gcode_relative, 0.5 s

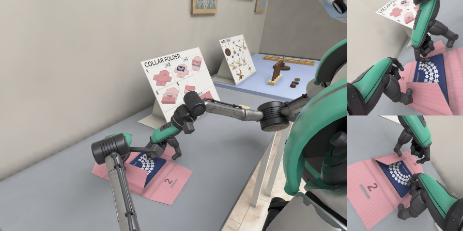R 488 13 835, -4 -3 -100, 84 54 -5, 37, tips 15 11 114, 15 83 114, 6 44 74, -10 40 66, -21 39 60. L 562 116 866, 28 -15 -95, -60 74 -30, 38, tips 16 -10 113, 15 -83 115, 6 -44 74, -10 -40 66, -21 -39 60. Base. Camera 134 457 1289, 51 -73 -46, -81 -58 1

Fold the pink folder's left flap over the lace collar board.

T1 G91 G1 X0.0 Y0.0 Z0.0 A0.0 B0.0 C0.0 S39.0
T1 M100 (index) -1.0 -0.4 -0.6
T2 G91 G1 X-4.8 Y55.3 Z20.1 A11.8 B-0.4 C16.9 S38.3
T2 M100 (thumb) -1.3 -0.3 -0.1
